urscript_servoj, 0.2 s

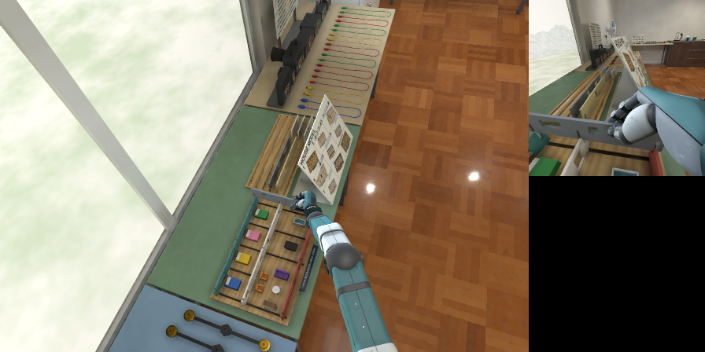R joints -1 80 61 -15 57, 837 57 908, 44 52 -73, 76 -65 0, 0, tips 12 40 123, 23 54 126, 5 56 126. Torso joints 797. Base. Camera 88 158 2203, 58 1 -82, -16 -98 -12
servoj([-0.0259, 1.3939, 1.0675, -0.2608, 0.9967])
rq_move(254)
set_thumb([0.012, 0.040, 0.123])
set_index([0.023, 0.054, 0.126])
set_middle([0.005, 0.056, 0.126])
set_torso([0.797])
set_base([0.000, 0.000, 0.0000])

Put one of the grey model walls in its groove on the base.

servoj([-0.0259, 1.4086, 1.0540, -0.2628, 0.9975])
rq_move(255)
set_thumb([0.016, 0.060, 0.115])
set_index([0.020, 0.041, 0.121])
set_middle([0.004, 0.048, 0.122])
set_base([0.000, 0.000, 0.0004])
